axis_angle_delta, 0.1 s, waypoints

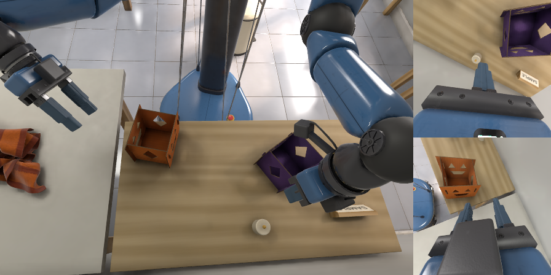R 544 -251 182, 34 66 -67, 91 -5 41, 50. L 625 214 181, 11 -11 -99, -48 87 -14, 0. Base. Camera 724 18 620, -39 1 -92, -17 98 8

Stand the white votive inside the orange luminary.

right position: 0.3 0.1 -0.1; rotation: -0.23 0.97 -0.07 0.9
left position: 0.3 0.1 -0.2; gripper: 0.1
base: 3.9 2.9 -4.3
